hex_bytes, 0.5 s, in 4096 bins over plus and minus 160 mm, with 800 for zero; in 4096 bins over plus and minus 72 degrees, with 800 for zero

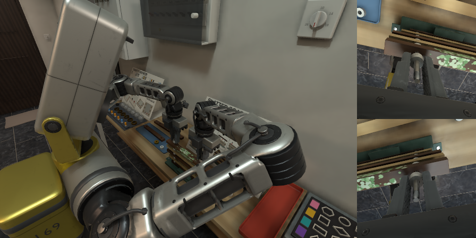R 84 482 498, 0 100 1, 66 1 -75, 19. L -22 482 619, 0 100 0, 67 0 -75, 19. Base. Camera 1425, -1 52 85, 100 1 0

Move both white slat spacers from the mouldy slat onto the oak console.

80280B549800800800E1B8037F6556800800800E1B800800800
